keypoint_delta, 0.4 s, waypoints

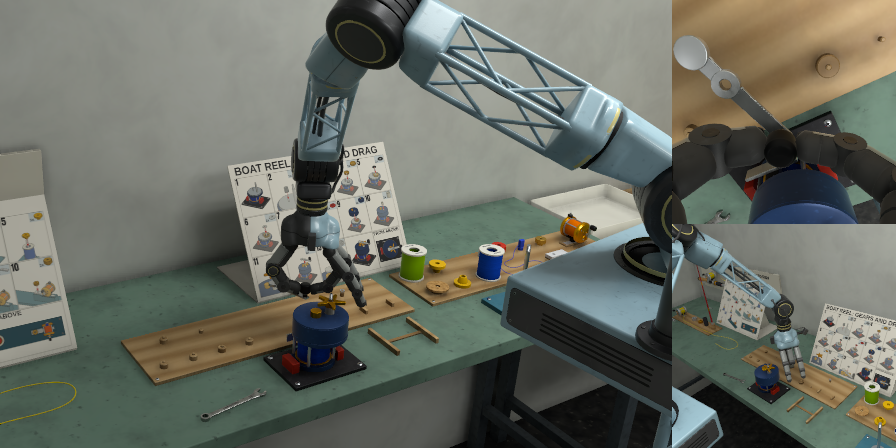R -3 835 1576, 0 100 0, 100 1 7, 16, tips 0 -23 158, 30 107 170, 0 17 159, -30 107 170. Base. Camera 926, 3 40 92, 100 -7 0

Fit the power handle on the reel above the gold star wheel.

R547445472520501489482501510t500507497i500487506m500489495r500491505 B500500500
